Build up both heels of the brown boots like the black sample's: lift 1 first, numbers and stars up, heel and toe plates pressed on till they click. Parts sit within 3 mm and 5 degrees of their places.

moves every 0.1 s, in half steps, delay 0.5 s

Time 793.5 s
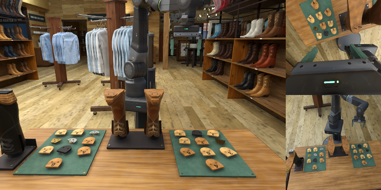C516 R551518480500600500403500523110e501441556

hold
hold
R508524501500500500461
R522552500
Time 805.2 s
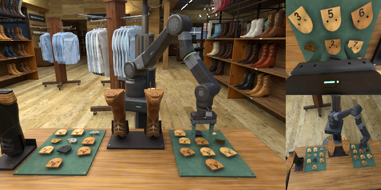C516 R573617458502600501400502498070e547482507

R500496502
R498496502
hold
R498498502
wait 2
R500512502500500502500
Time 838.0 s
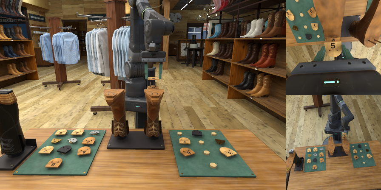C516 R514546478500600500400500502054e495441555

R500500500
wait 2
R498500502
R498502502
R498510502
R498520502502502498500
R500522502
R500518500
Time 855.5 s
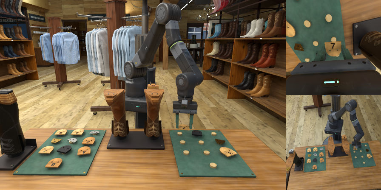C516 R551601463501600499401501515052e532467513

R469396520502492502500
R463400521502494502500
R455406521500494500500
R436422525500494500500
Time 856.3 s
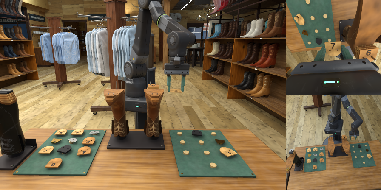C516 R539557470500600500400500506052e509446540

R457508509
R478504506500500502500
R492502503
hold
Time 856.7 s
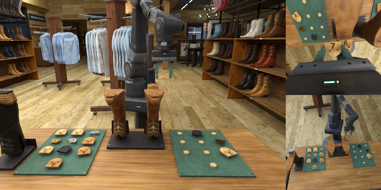C516 R524545475501600500400501503052e498441552

hold
R500510500
R500522500
R500524500
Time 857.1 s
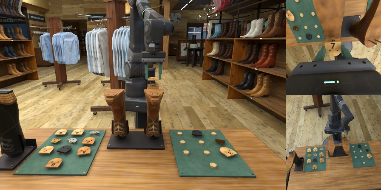C516 R514546478501600500400501502052e495441555

R500516500
R498508502
hold
hold
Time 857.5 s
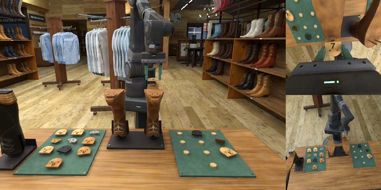C516 R514548478500600500400500502052e495441555

hold
R500508500
R500516500500500502511
R498514502
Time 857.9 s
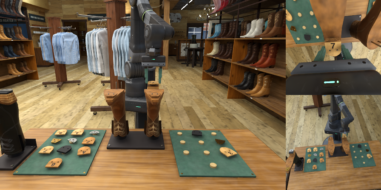C516 R514551477500600500400500502052e496441552

R498504502500500500500
hold
R500494500
R500474500
R506454502
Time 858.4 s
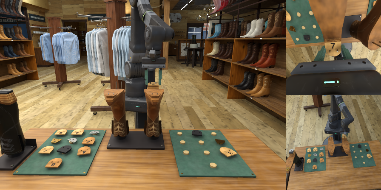C516 R514553477499600500400499503052e497442551

R528450502
R556460502500502500500
R583486504500504500500
R595514505500506500500
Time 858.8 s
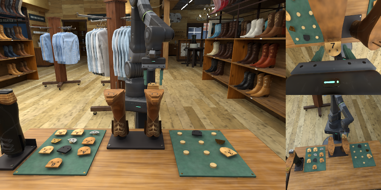C516 R514553477499600500400499503063e497442551

R590542503500510500500
R581564504500512498500
R569580505500510498500
R557590506502510498500
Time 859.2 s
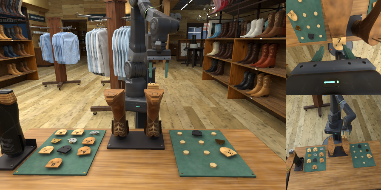C516 R522544478499600500400499504063e496441555

R550594504502510498500
R548594505500510498500
R549594507500510500500
R547596507500508500500
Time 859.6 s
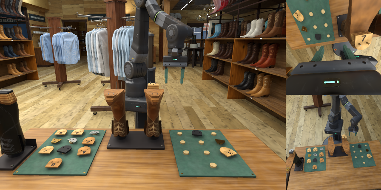C516 R541554478499600500401499510063e505443548

R546596505500508498500
R544594505498506498500
R544594505498504498500
R544592505500502498500
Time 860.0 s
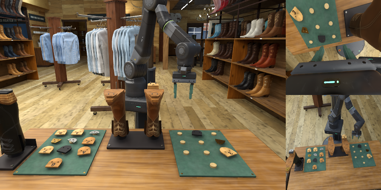C516 R552574479499600501402499518063e518449537

R540586505500502498500
R536576505
R528560504
R520542503
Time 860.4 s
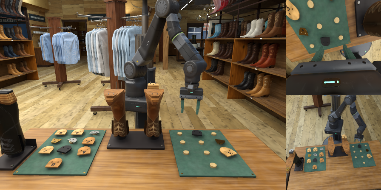C516 R563595480499600501403499523063e534459528

R510520501
hold
hold
hold
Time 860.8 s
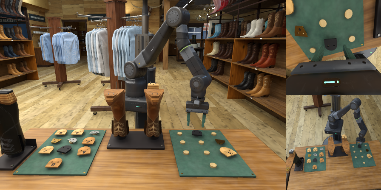C516 R571613481499600501403499524063e547472521

hold
R498512500
R498526502
R498528502
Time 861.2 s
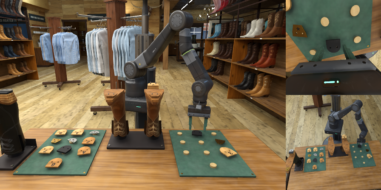C516 R574617481500600501403500524063e552476519

R498520502
hold
R500502500
R500498500498500500478
hold
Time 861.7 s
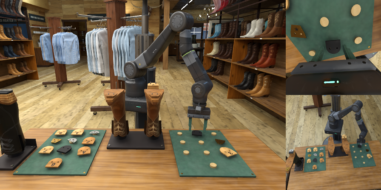C516 R573619481500600501403500524063e553478518

hold
hold
hold
hold
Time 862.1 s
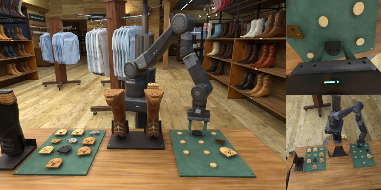C516 R573622481500600501403500524063e554480517

R498496500
R498478500
R496454500
R486428501
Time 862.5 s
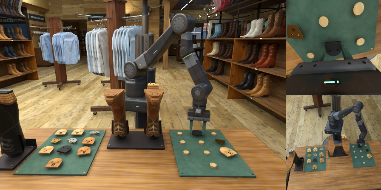C516 R574622481500600500403500524051e554480517

R474412500
R464404499500498500500
R458404497500494500500
R454404495500492500500
R450406498502492500500
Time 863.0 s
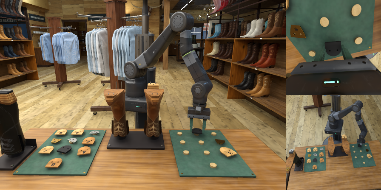C516 R573618481500600500403500524051e552477519

R450408498502492500500
R450410496500490502500
R448410496500490502500
R446410498500490500500
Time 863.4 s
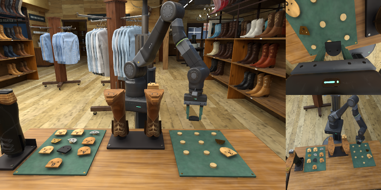C516 R567598481500600499402500522051e539463526

R444410496500490500500
R442412496500490502500
R438416496500490502500
R434422497500492500500
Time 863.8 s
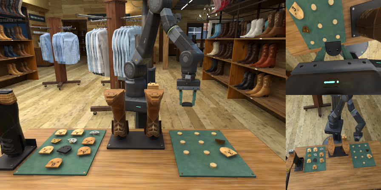C516 R556578480500600500401500515051e524452534

R421436496500494500500
R412456496500494502500
R412482496
R420500498
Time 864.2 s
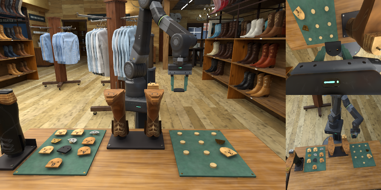C516 R544559479500600500400500508051e509445544

R438508498
R458508499
R478504500
hold
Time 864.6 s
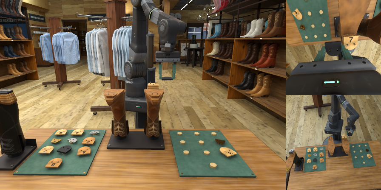C516 R528546478500600500400500502051e498441553

hold
hold
R500512502
R500522502500498500500
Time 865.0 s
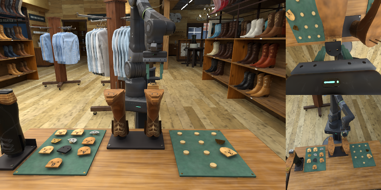C516 R515546478500600500400500502051e495441555

R500522502
R500514500
R498508500
hold
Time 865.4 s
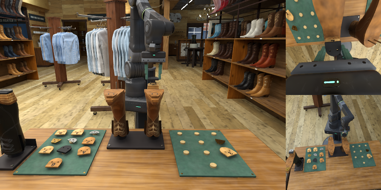C516 R514547477500600500400500502051e495441555

hold
hold
R500504502
R500508502500500500511
